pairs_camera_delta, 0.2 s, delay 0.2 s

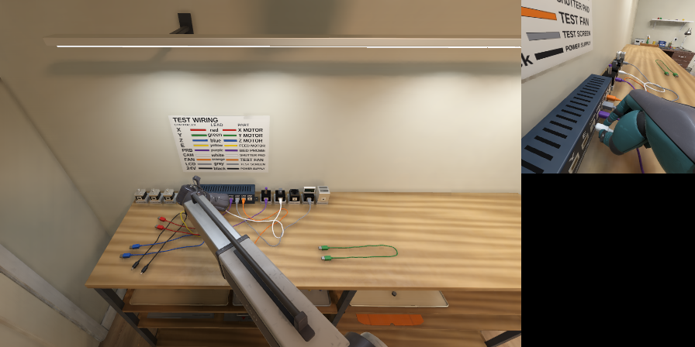R -177 136 1106, 1 30 95, 100 3 -2, 0, tips 16 40 122, 16 61 122, 7 32 70, -8 29 64, -17 31 56. Base. Camera 1704, 0 -77 -64

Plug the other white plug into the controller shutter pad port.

position x=-2 y=-5 z=+7 rotation rx=+0.1 ry=-0.1 rz=+0.0 thumb thumb_x=+5 thumb_y=+29 thumb_z=-16 index index_x=+6 index_y=-32 index_z=-14 middle middle_x=+0 middle_y=+0 middle_z=+1 ring ring_x=-1 ring_y=+0 ring_z=-2 little little_x=+1 little_y=+0 little_z=+0 | base forward=+0 left=+0 turn_left=+0.0
